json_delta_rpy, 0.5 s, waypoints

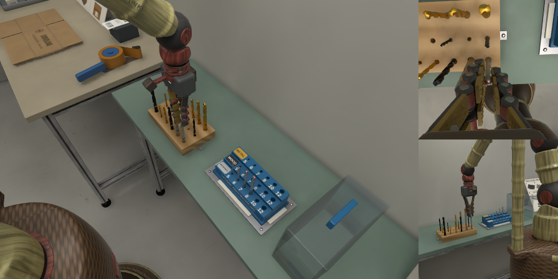R 505 268 1000, -1 0 -100, 23 -97 0, 8. Camera 360 -275 1576, 25 59 -77, 92 -40 -1

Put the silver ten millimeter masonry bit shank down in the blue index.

{"arm": {"position": {"x": 1.1, "y": -1.4, "z": 48.3}, "grip": 0.00}}
